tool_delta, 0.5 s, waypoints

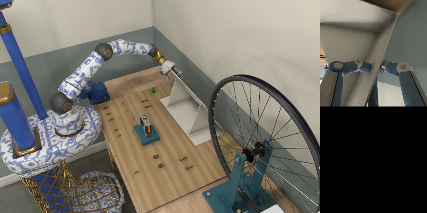R 82 990 1351, 65 61 -45, 76 -49 43, 0, tips 0 -13 132, 5 2 132, -5 2 132. Base. Camera 1140, -3 66 75, 100 4 0

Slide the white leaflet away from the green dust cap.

R485499514499501499501t500511493i484492487m516492487 B500500500
